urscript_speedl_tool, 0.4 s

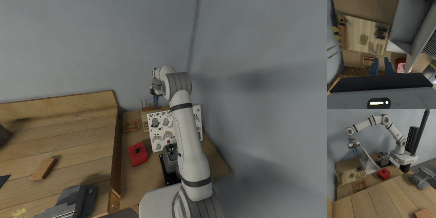R -62 506 692, -11 99 -10, 52 -3 -85, 17. Base. Camera 785, 0 64 77, 100 0 0

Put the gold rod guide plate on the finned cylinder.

speedl(in_tool([0.031, -0.175, 0.209, 0.17, -0.01, 0.75]), a=5)
rq_move(216)
set_base([0.000, 0.000, 0.000])
